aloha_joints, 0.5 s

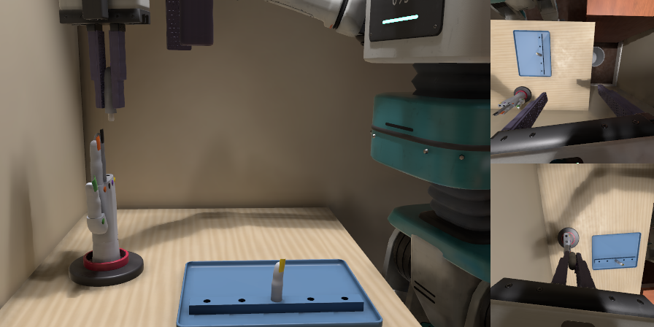R joints 108 17 -102 59 109 -94 -27, 574 -132 294, -1 0 -100, -93 37 1, 17. L joints 111 40 -85 83 -75 110 -133, 490 236 377, 0 0 -100, 0 100 0, 128. Torso joints 391. Base. Camera 538 687 351, -22 -96 -20, -98 22 1
[1.938, 0.699, -1.478, 1.450, -1.318, 1.925, -2.330, 1.00, 1.892, 0.299, -1.778, 1.037, 1.894, -1.642, -0.471, 0.13, 0.391, 0.000, 0.000, 0.000]

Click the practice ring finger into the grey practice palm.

[1.937, 0.699, -1.478, 1.451, -1.318, 1.924, -2.329, 1.00, 1.785, 0.335, -1.809, 1.036, 1.829, -1.539, -0.715, 0.00, 0.391, 0.000, 0.000, 0.000]
